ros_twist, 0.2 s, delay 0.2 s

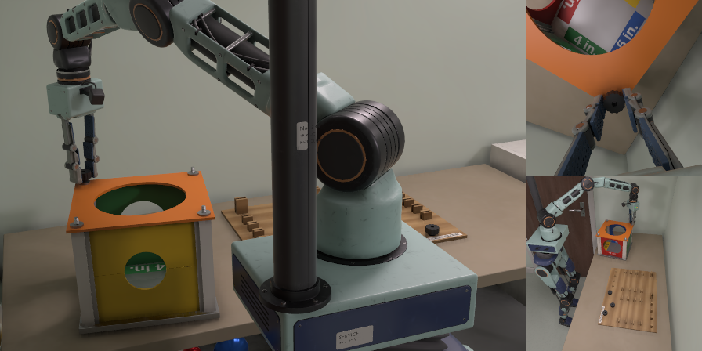R 606 327 240, 1 2 -100, -64 77 1, 30. Base. Camera -793 415 696, 89 -30 -33, -33 -94 -2

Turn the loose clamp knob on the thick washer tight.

twist: {linear: {x: 0.000, y: 0.000, z: 0.000}, angular: {x: 0.00, y: 0.00, z: 0.00}}
gripper: {position: 0.000}
cmd_vel: {linear: {x: 0.000, y: 0.000}, angular: {z: 0.00}}
